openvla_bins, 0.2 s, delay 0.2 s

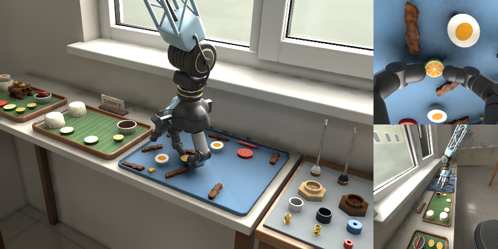R -2 86 971, -5 86 51, -55 -44 71, 21, tips 0 -25 157, 30 117 163, 0 19 160, -30 116 164. Camera 1336, 2 -89 -45

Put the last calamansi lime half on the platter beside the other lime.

124 120 125 128 128 128 30 128 128 128 128 129 127 128 128 128 128 130 127
